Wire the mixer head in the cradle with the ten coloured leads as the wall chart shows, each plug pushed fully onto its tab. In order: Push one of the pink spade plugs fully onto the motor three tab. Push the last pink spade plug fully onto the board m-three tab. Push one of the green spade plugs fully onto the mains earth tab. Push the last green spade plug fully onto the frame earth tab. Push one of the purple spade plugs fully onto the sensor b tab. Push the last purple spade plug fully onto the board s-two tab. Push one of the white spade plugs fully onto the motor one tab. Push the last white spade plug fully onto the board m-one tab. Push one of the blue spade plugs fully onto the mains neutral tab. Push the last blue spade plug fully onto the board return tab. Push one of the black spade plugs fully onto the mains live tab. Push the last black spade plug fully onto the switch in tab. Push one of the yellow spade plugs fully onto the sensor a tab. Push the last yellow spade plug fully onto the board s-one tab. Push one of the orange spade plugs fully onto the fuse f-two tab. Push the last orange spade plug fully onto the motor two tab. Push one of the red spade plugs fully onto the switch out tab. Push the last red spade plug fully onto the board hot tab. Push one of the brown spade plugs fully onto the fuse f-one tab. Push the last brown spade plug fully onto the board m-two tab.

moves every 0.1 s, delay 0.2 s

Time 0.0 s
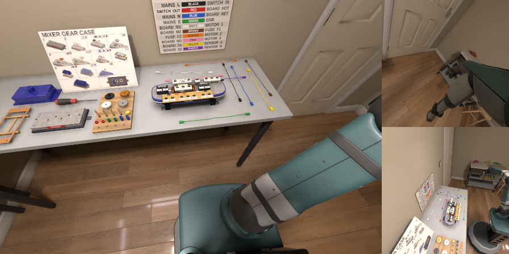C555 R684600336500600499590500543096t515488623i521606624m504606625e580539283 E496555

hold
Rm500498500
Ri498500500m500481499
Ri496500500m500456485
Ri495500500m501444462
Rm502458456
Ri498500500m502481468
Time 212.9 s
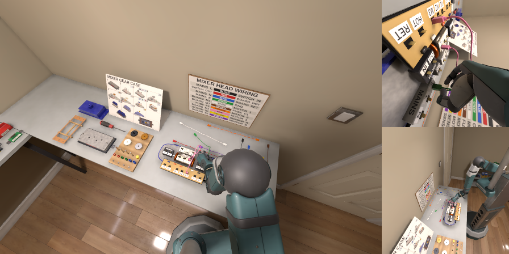C558 R529703330545567558423497564007t518531608i518563608m507544572e530578273 E582558

R496496494500499500500
R492492489500498501500m500500501
R490484487499499502500
R490475487497501505500
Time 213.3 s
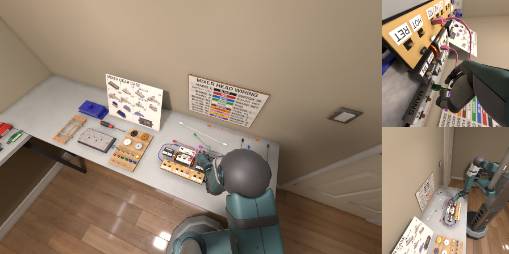C558 R528703329545567559423497563009t518530607i518564608m506543574e530577272 E582558

R493465491493506511500
R497459496490512516500
R500461500490515518500
R502468502492516518500
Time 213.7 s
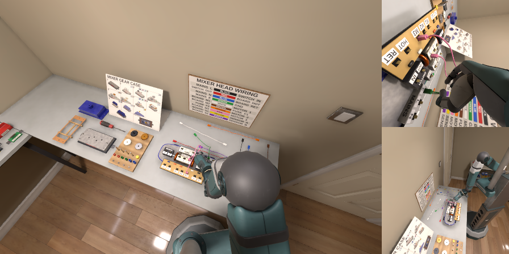C558 R524693324541574554425493566008t518530607i518564608m506543574e529566266 E582558

R503475504494516517500
R504479504495515516500
R504483504496513514500
R504485503497511512500
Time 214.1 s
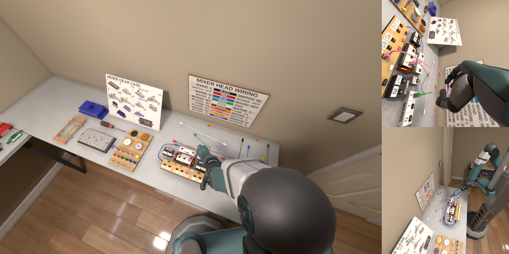C558 R524679324529589536445485582008t518530607i518564608m506543574e532552254 E582558

R503488503498509509500
R502490502498508508500
R502493501499506506500
R502494501499504504500
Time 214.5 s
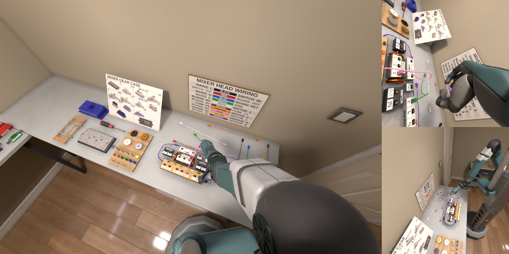C558 R525672325517595527464480591008t518530607i518564608m506543574e534547249 E582558

hold
R500499500500501501500
hold
hold
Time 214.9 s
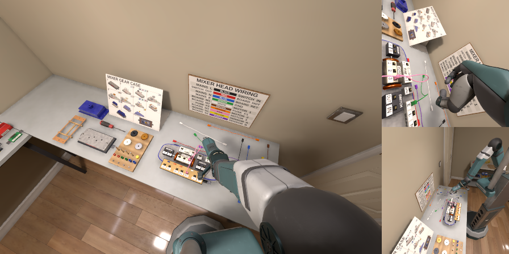C558 R525670326513596525470480593008t518530607i518564608m506543574e534546248 E582558

B499500499
B494500493
R500500500 B483500482
B470501469
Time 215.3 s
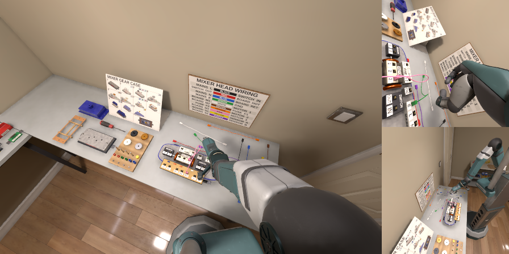C558 R525670325513596525471480593008t518530607i518564608m506543574e534546248 E582558

B459502457
R499500499 B450502447
R501500500 B442503441
B437504434
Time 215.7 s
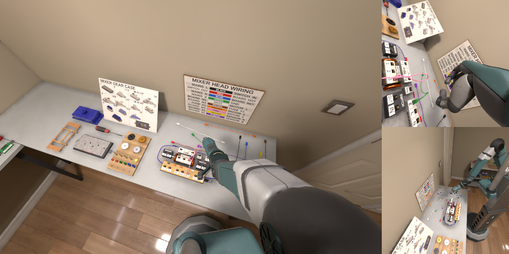C558 R525670326513596525471480593008t518530607i518564608m506543574e534546248 E582558

R500500500 B435504432
B434504433
B437504435
B442503439
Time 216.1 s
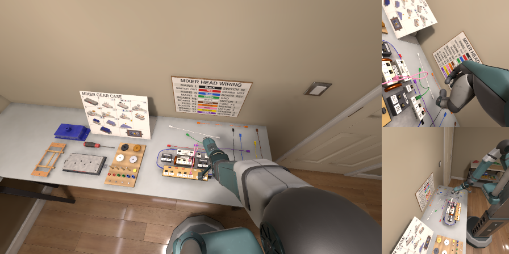C558 R526670326513596525471479593008t518530607i518564608m506543574e535546248 E582558

B449503448
B459502458
R500500500 B470501469
B482501482
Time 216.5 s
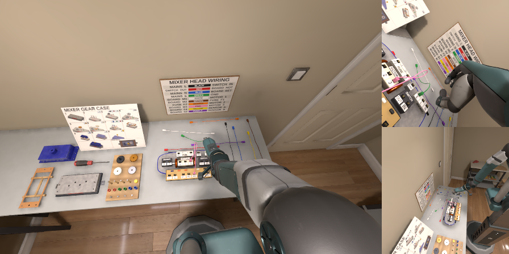C558 R526671326513596525471480593008t518530607i518564608m506543574e535546248 E582558

hold
R501500500
hold
hold
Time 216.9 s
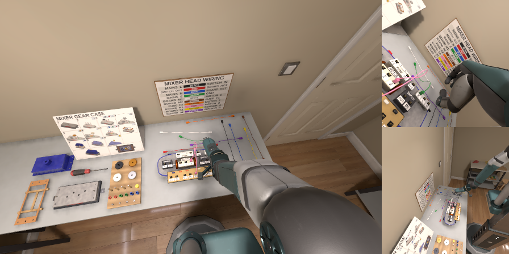C558 R526671325513596525471480593008t518530607i518564608m506543574e535546248 E582558

hold
R495502508499502503500t500503500 B500500500
R490506518498505507500t500507497i501493497m500500499
R482510529496507511500t500504500i501496500m500500501
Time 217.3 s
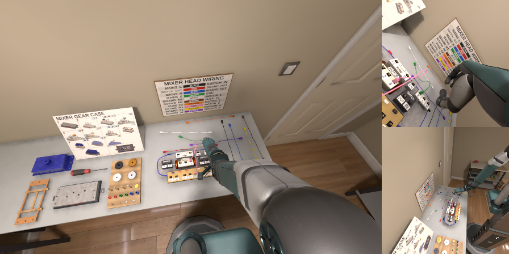C558 R525671326513596525471480593008t518530607i518564608m506543574e534547249 E582558

R476512537495510514500t501508496i502492496m500500499
R473514543494512516500t500500501i500500501m500500501
R472515546493513517500t501505497i501493497m500500499
R470516547493514517500t500497502i499502502m500500501
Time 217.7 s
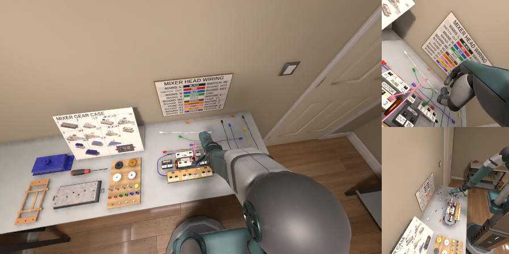C558 R518674337501598519483481597000t518536605i519559607m506543574e532552255 E582558

R470518546493514516500i499502502
R472524543494513515500
R475531539495512513500
R480540532497509509500i500501500
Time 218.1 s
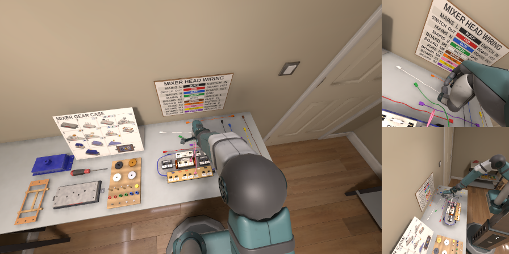C558 R503683358478597509509493599000t518536606i518558607m506543574e526571268 E582558

R485546524498505506500
R490547515
R494545509
R497538506501500501500
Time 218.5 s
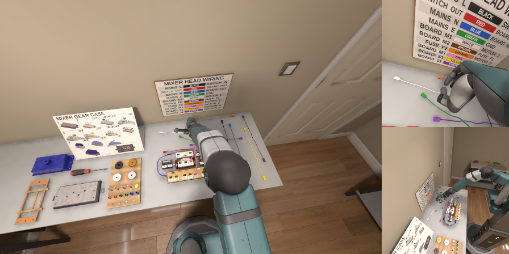C558 R495698370468594507521500598001t518535606i518559608m506543574e523588275 E582558

R498531505
R499523503
R499516502
R500507501
